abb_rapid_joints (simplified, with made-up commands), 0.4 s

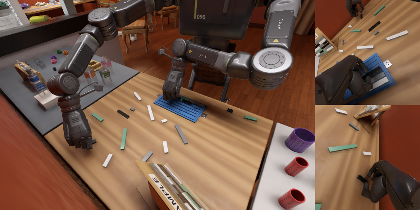R joints 78 32 -97 44 112 -46 -59, 642 -281 19, 7 -20 -98, 54 83 -13, 9, tips 17 30 107, 18 64 108, 7 43 74, -10 40 66, -21 39 59. L joints 65 4 -100 112 36 -95 99, 285 -90 24, -20 4 -98, -96 16 21, 3, tips 18 -33 107, 18 -58 108, 7 -45 65, -10 -42 58, -22 -41 52. Torso joints 299. Base. Camera 809 127 490, -64 -37 -67, -45 89 -6
T_ROB_R: MoveAbsJ [77.7,31.9,-96.7,44.2,112.0,-45.7,-58.8], v10, fine, tool0;
T_ROB_R: g_MoveTo 9.0;
T_ROB_R: Set_thumb [17.3,29.7,107.0];
T_ROB_R: Set_index [17.7,64.2,108.0];
T_ROB_R: Set_middle [6.7,43.2,73.6];
T_ROB_R: Set_ring [-9.8,40.3,65.8];
T_ROB_R: Set_little [-21.4,39.0,59.2];
T_ROB_L: MoveAbsJ [65.1,3.9,-99.6,111.6,36.0,-94.6,99.2], v10, fine, tool0;
T_ROB_L: g_MoveTo 2.8;
T_ROB_L: Set_thumb [18.0,-33.5,106.5];
T_ROB_L: Set_index [18.3,-58.0,108.2];
T_ROB_L: Set_middle [6.6,-44.5,64.8];
T_ROB_L: Set_ring [-10.4,-41.5,58.0];
T_ROB_L: Set_little [-21.8,-41.4,52.2];
Set_torso [298.9];
Set_base [0.0,0.0,0.0];

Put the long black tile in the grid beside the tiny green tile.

T_ROB_R: MoveAbsJ [77.3,31.6,-96.5,43.5,112.0,-45.4,-59.3], v10, fine, tool0;
T_ROB_R: g_MoveTo 9.1;
T_ROB_R: Set_thumb [17.4,29.5,107.0];
T_ROB_R: Set_middle [6.7,43.3,73.7];
T_ROB_R: Set_little [-21.1,38.3,58.5];
T_ROB_L: MoveAbsJ [64.8,3.9,-99.8,111.4,35.6,-94.3,99.3], v10, fine, tool0;
T_ROB_L: g_MoveTo 0.0;
T_ROB_L: Set_thumb [18.4,-36.8,105.0];
T_ROB_L: Set_index [18.6,-54.8,106.3];
T_ROB_L: Set_middle [6.6,-44.6,64.8];
T_ROB_L: Set_ring [-10.1,-41.3,58.2];
T_ROB_L: Set_little [-21.3,-41.0,52.4];
Set_base [-0.1,-0.1,0.0];
